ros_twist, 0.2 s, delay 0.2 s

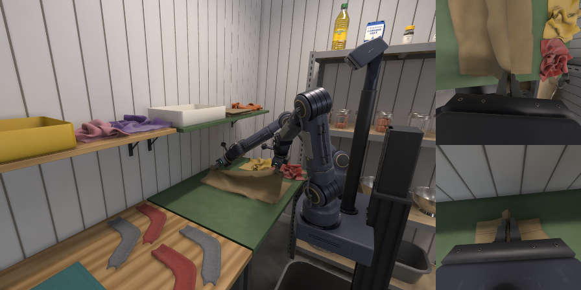R 712 10 89, 76 0 -64, 0 -100 0, 7. L 312 -9 156, 20 -40 -89, 0 -91 41, 6. Base. Camera -29 1035 585, 56 -79 -27, -82 -58 1

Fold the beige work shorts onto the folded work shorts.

right_twist: {linear: {x: 0.000, y: -0.004, z: -0.003}, angular: {x: 0.00, y: 0.00, z: 0.00}}
right_gripper: {position: 0.007}
left_twist: {linear: {x: 0.000, y: -0.008, z: -0.002}, angular: {x: 0.00, y: 0.00, z: 0.00}}
left_gripper: {position: 0.008}
cmd_vel: {linear: {x: 0.000, y: 0.000}, angular: {z: 0.00}}
